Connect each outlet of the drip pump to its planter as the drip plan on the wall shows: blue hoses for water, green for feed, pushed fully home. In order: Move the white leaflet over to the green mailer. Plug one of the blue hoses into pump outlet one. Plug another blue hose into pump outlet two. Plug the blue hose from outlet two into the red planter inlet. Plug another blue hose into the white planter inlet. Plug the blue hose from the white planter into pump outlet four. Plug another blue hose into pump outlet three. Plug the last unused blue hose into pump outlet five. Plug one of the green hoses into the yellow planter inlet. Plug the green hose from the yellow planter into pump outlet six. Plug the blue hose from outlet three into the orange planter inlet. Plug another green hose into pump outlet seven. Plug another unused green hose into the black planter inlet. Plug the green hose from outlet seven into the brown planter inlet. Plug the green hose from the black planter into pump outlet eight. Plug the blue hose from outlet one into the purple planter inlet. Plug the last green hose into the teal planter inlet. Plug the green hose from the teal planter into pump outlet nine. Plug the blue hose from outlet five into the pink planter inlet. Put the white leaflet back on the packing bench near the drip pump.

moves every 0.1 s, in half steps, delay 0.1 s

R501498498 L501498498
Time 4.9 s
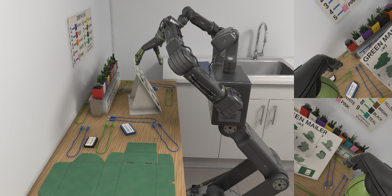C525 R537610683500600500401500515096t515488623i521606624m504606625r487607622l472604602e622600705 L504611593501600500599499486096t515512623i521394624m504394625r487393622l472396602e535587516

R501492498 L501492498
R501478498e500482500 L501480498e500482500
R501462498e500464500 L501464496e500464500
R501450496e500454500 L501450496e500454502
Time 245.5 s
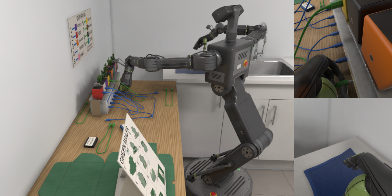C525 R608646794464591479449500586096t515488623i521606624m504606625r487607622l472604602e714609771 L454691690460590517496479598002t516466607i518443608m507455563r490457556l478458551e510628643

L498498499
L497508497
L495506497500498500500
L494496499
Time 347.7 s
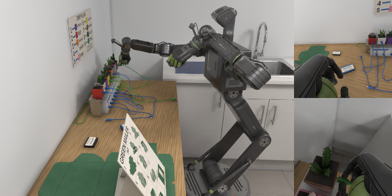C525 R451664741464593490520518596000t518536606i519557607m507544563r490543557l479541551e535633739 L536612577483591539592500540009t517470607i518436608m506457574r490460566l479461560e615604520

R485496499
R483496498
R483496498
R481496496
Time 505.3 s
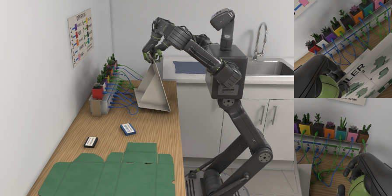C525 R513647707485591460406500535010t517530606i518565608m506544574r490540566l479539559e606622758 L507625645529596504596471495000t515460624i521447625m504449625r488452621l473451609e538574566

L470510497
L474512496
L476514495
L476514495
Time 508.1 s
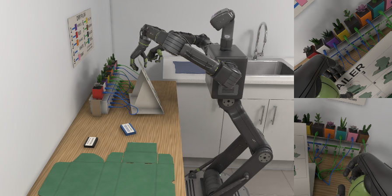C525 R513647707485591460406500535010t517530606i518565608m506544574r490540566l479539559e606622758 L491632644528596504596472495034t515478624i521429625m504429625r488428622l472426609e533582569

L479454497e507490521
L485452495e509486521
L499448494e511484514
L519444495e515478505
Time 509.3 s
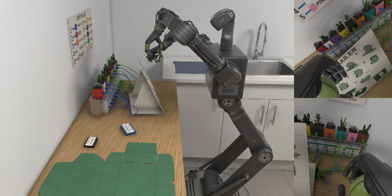C525 R513647707485591460406500535010t517530606i518565608m506544574r490540566l479539559e605622758 L515611641528596504596473495034t515478624i521429625m504429625r488428622l472426609e544568563

hold
hold
hold
hold
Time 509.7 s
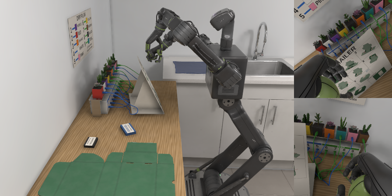C525 R512647707486591460406500535010t517530606i518565608m506544574r490540566l479539559e605622758 L515612641528596504596472495034t515478624i521429625m504429625r488428622l472426609e544568563

L505498495
hold
L503498495
hold
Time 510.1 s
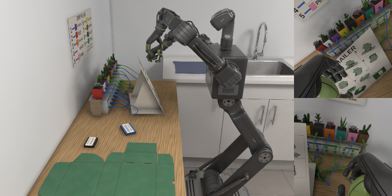C525 R513647707485591460406500535010t517530606i518565608m506544574r490540566l479539559e605622758 L515612641528596504596472495034t515478624i521429625m504429625r488428622l472426609e544568562

hold
R516484523t500497500i500502500 L512490471t500503500i500497500m500497500r500497500l500497500
R528468549t498487502i498514500 L521480442t500513500i500487500m500487500r500487500l501489500
R534460558 L526476428m500487500
R536462557t498490501 L526478428
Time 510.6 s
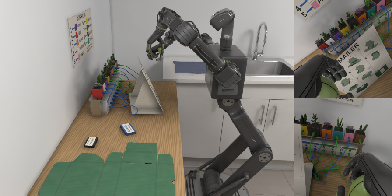C525 R516643714485591460406500535021t517522608i516573608m506544574r490540566l479539559e614619758 L518609633528596504596472495049t515485624i521421625m504421625r487420622l473419609e547568553

R532464560t499496499 L523478433l500496500e524498445
R530464561 L522478433e527498447
R530464559t500500499 L522478433e524502445
R529466555t501500500 L522480437e523506449
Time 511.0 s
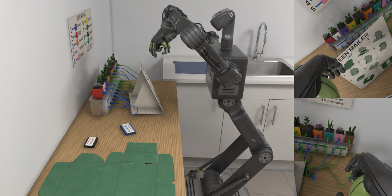C525 R524635729485591460406500535031t515516607i516579608m506544574r490540566l479539559e624616756 L523604617528596504596472495060t515491624i521416625m504416625r487415622l473413609e552568540

R520478532 L515488460
R508490508 L507494484
hold
hold
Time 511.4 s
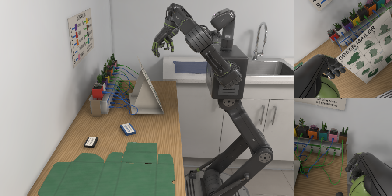C525 R527632734485591460406500535031t516516607i516579608m506544574r490540566l479539559e627616756 L525603612528596504596472495060t515491624i521416625m504416625r487415622l473413609e554569536

hold
hold
R503498493 L501500496
hold
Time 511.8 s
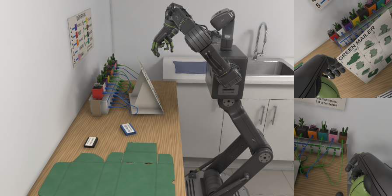C525 R526632734486591460406500535031t516516607i516579608m506544574r490540566l479539559e627616756 L525603612528596504596472495060t515491624i521416625m504416625r487415622l473413609e554569536

R501498496
hold
L501498498
R501498498
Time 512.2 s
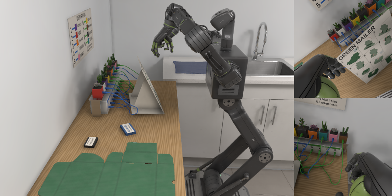C525 R526632733486591460406500535031t516516607i516579608m506544574r490540566l479539559e627616756 L525603612528596504596472495060t515491624i521416625m504416625r487415622l473413609e554569536

hold
hold
hold
hold
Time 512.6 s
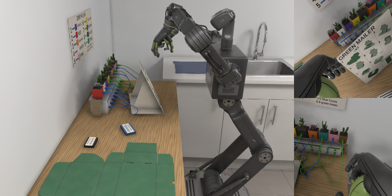C525 R526633733486591460406500535031t516516607i516579608m506544574r490540566l479539559e626616756 L525603612528596504596472495060t515491624i521416625m504416625r487415622l473413609e554569536

hold
hold
hold
hold
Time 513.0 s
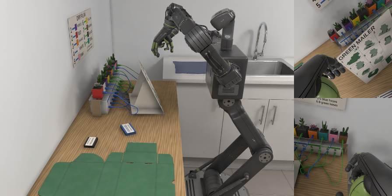C525 R526633733486591460406500535031t516516607i516579608m506544574r490540566l479539559e626616756 L525603612528596504596472495060t515491624i521416625m504416625r487415622l473413609e554569536

done
